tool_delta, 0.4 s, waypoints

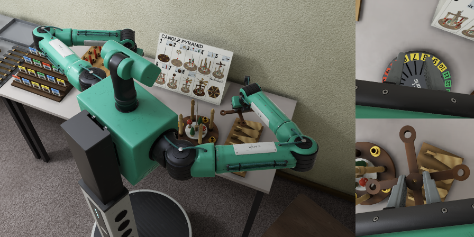R 282 1265 1106, -6 92 40, 99 0 13, 27. L -233 1268 1414, 6 98 21, 96 0 -27, 33. Base. Camera 1473, -1 77 64, 100 1 0

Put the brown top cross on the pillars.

R536358422503500493491 L500500500 B500500500
